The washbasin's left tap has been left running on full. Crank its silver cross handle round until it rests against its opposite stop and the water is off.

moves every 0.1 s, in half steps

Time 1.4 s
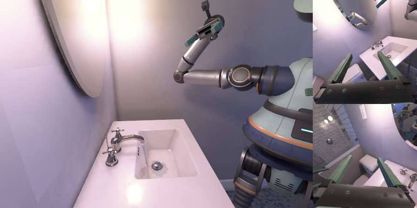C519 R534487381449529419428538558080e535529458 L583519326409522534539529587080e674553267

hold
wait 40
R483522501507502496500
R463546504515504492500
R445570505520506489500
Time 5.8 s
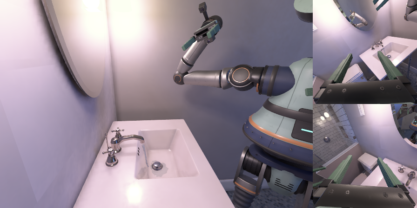C519 R530492381449535421430537561080e535532457 L583519326409522534539529587080e674553267

R434584506524508488500
R429590507524510488500
R429590509524510488500
R429592509524508488500
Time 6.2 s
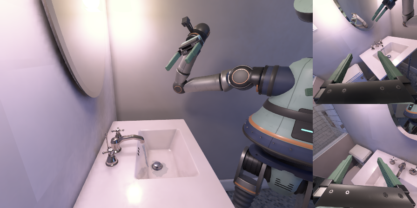C519 R515511383449553432438531572080e535544453 L583519326409522534539529587080e674553267

R431592508524508488489e520532510
R431590508524510488500e521518521
R431590510524510488484e517510515
R433590508524508488500
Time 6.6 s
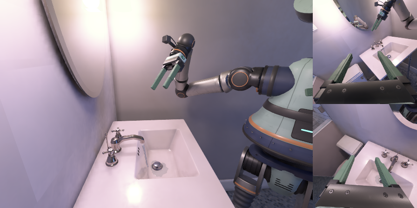C519 R500531384451569447445523580060e538550455 L583519326409522534539529587080e674553267

R433592508524508488489
R436592507524508488500
R436592507524508488489
R436590505524508488500
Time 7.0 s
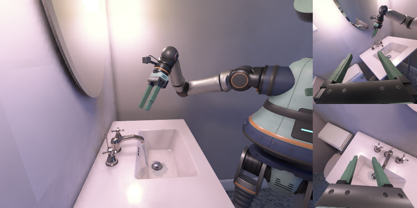C519 R485552386456582463451513587041e539547457 L583519326409522534539529587080e674553267

R439588504524508490492
R449578502519508491500
R460564501517506492500
R465558505514506494500e485374494
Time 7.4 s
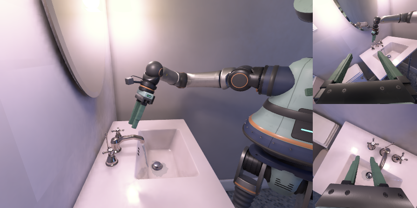C519 R474570387461590480457502590033e535533457 L583519326408522534539529587080e674553267

R463562506512508493500e482354468
R462568504512508493500e474386439
R468564497510504494500e473436434
R474552495505502497500e477472448
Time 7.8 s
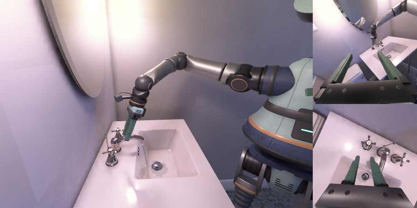C519 R466584388465593491461494592033e530509447 L583519325408522534539529587080e674553267

R485530496502502499500e486492469
R495512496e495498488
hold
hold
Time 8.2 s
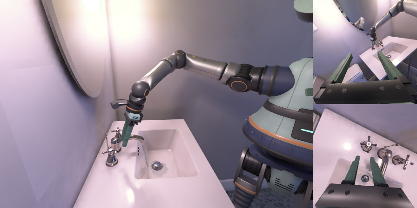C519 R464588387466594492461493592033e529508443 L583519326409522534539529587080e674553267

hold
hold
hold
hold
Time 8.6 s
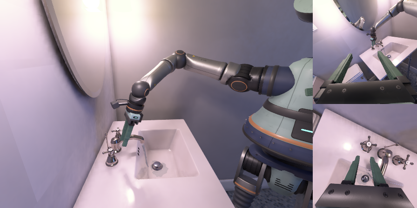C519 R464588387465594492461494592033e529508443 L583519326409522534539529587080e674553267

hold
hold
hold
hold
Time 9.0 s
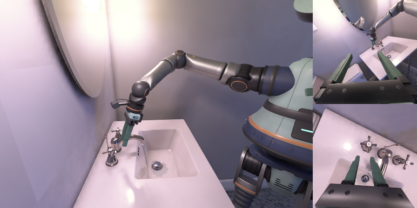C519 R464588387465594492461494592033e529508443 L583519326409522534539529587080e674553267

hold
hold
hold
hold
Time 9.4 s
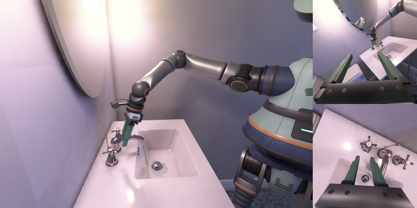C519 R464588387465594492461494592033e529508443 L583519326409522534539529587080e674553267

hold
hold
hold
hold
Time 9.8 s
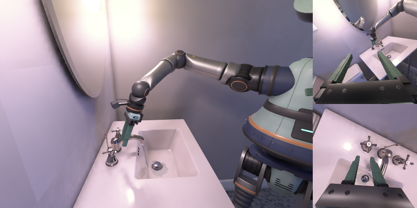C519 R464588387465594492461494592033e529508443 L583519326409522534539529587080e674553267

hold
hold
hold
hold
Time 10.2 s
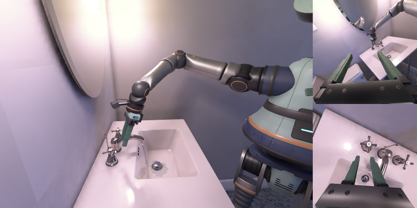C519 R464588387465594492461494592033e529508443 L583519326409522534539529587080e674553267

hold
hold
hold
hold
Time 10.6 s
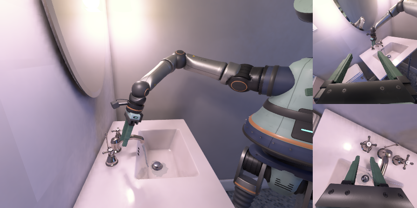C519 R464588387465594492461494592033e529508443 L583519326409522534539529587080e674553267

hold
hold
hold
hold
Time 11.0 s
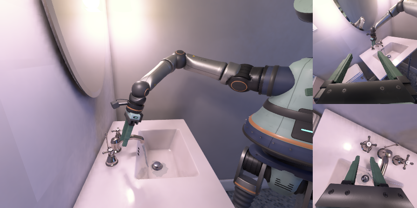C519 R464588387465594492461494592033e529508443 L583519326409522534539529587080e674553267

hold
hold
hold
hold
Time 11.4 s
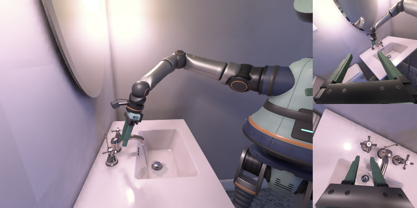C519 R464588387465594492461494592033e529508443 L583519326409522534539529587080e674553267

hold
hold
hold
hold
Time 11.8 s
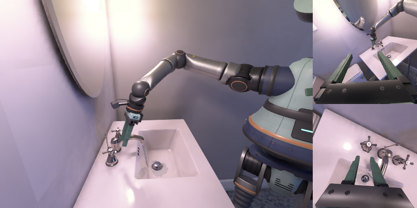C519 R464588387465594492461494592033e529508443 L583519326409522534539529587080e674553267

hold
hold
hold
hold
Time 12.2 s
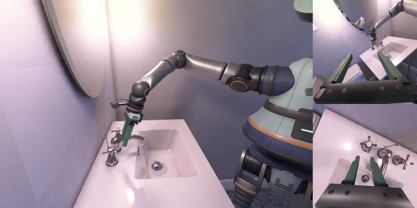C519 R464588387465594492461494592033e529508443 L583519326409522534539529587080e674553267

hold
hold
hold
hold
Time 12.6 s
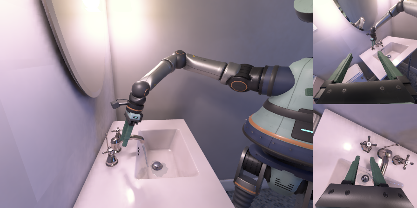C519 R464588387465594492461494592033e529508443 L583519326409522534539529587080e674553267

hold
hold
R487516503500498500500
R472534505502496501500
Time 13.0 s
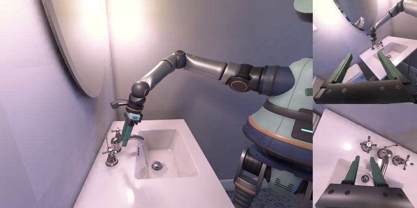C519 R463589387465593492461494592033e528508442 L583519326409522534539529587080e674553267

R467546505
R470544502500498500500
R479536502
R488524499
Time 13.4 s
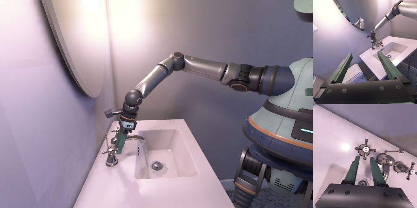C519 R457598388466594492459493591033e525510435 L583519326409522534539529587080e674553267

R494512498
hold
hold
R502500501500500500476
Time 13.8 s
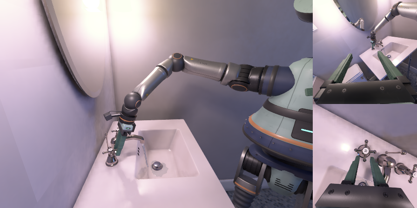C519 R456600388466594492459493591033e524510434 L583519326409522534539529587080e674553267

hold
R500500500
hold
hold
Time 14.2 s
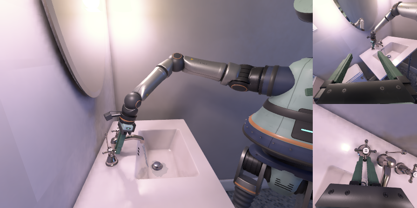C519 R456600388466594492459493591011e524510434 L583519326409522534539529587080e674553267

hold
hold
R499500502500500500497
R499500502500500500504
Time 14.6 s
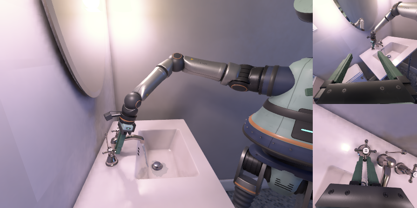C519 R456600388466594492459493591011e524511434 L583519326409522534539529587080e674553267

hold
hold
hold
hold
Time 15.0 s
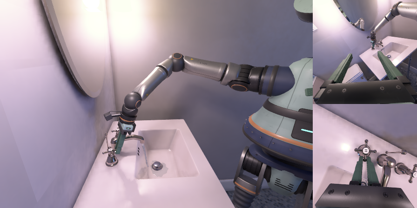C519 R456600388466594492459493591011e524511434 L583519325409522534539529587080e674553267

hold
hold
R497500503506486502500
R496500507510472503500
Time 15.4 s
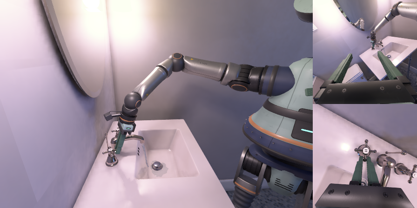C519 R456600388466594492455492589011e524511434 L583519326409522534539529587080e674553267

R493500510513460506500
R490500512515452506500
R488500513517448507500
R486500513517448507500
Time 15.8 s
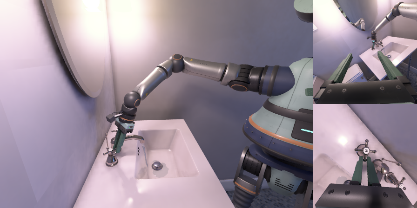C519 R455600390466593490429481568011e525512437 L583519326409522534539529587080e674553267

R483500510519448507500
R483500510517450507500
R481502507516450509500
R480502505516452509500
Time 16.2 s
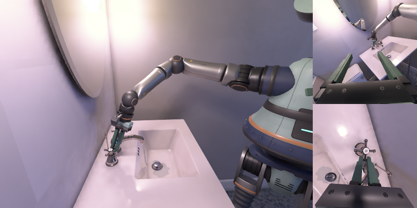C519 R452600391465593488410471533012e525513437 L583519326409522534539529587080e674553267

R481502503516452509500
R479502500516452509500e496496484
R480502498514454508500e495492480
R480502497514454508500
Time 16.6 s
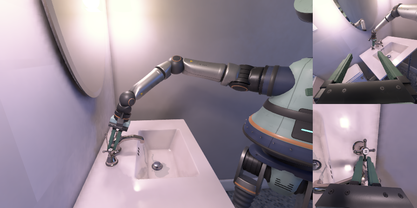C519 R449600392465593486407464496012e524513435 L583519326408522534539529587080e674553267

R483502495514458508500
R485502494512464508500e496498484
R488500492509470505500e496498484
R490500493507476504500
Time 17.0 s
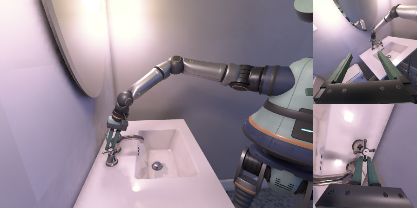C519 R447600391465593486413463467011e523513432 L583519326408522534539530587080e674553267

R487500494
R487500494499496504500
hold
hold
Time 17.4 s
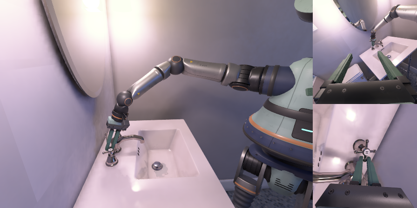C519 R447600391466593485415463462011e523514432 L583519326408522534539530587080e674553267

R498504499500500500500
hold
hold
hold
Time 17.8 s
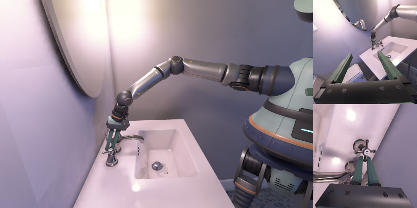C519 R447600391466593485415463462011e523514432 L583519326408522534539529587080e674553267

R500500500
hold
hold
hold
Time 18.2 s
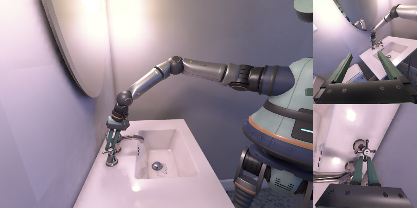C519 R447600391466593485415463462011e523514432 L583519326409522534539529587080e674553267

R500500500500500500517
hold
hold
hold
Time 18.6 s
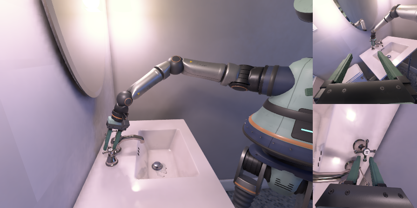C519 R447600391466593485415463462028e523513432 L583519326409522534539529587080e674553267

R500496500499500502500
R502476501499500504500
R508450500499500504512
R522422504
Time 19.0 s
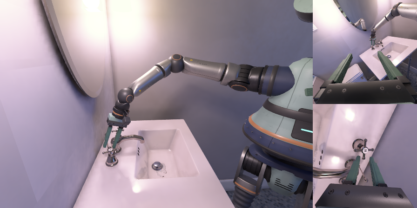C519 R448594391464592485416461462033e525511436 L583519326409522534539529587080e674553267

R534406505500500500530
R550404508e534502572
R562412509501500498531e534536578
R566426508e529558566
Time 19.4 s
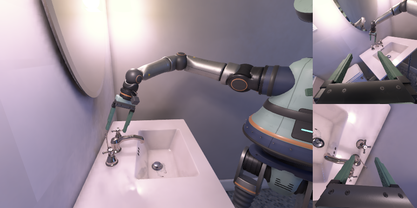C519 R458574393464592484416461462067e532512451 L583519326409522534539529587080e674553267

R560446507e521568545
R536472504e509552521
Re503516505
R503502503
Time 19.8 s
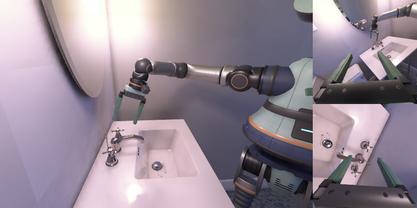C519 R466567394464592485416461463080e534522457 L583519326409522534539529587080e674553267

R500500500500498500500
hold
R500500500
hold
